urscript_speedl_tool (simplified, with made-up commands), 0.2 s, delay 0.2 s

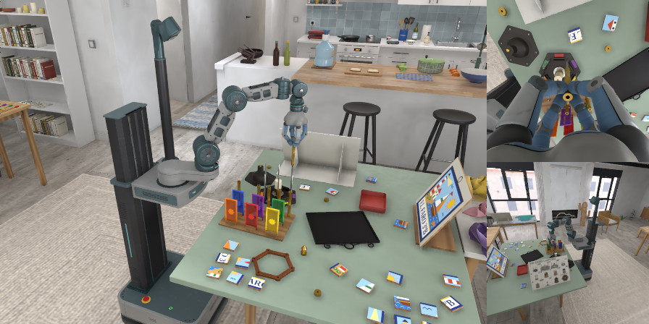R 240 709 1604, 0 100 0, 16 0 -99, 9, tips 0 -13 156, 13 0 157, 0 14 157, -15 0 157. Base. Camera 1801, 0 45 89, 100 0 0

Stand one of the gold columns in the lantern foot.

speedl(in_tool([-0.019, -0.001, 0.015, 0.00, 0.00, 0.00]), a=5)
rq_move(255)
set_thumb([0.000, 0.000, 0.000])
set_index([0.001, 0.005, -0.002])
set_middle([0.000, -0.006, -0.004])
set_ring([0.001, 0.005, -0.003])
set_base([0.000, 0.000, 0.00])
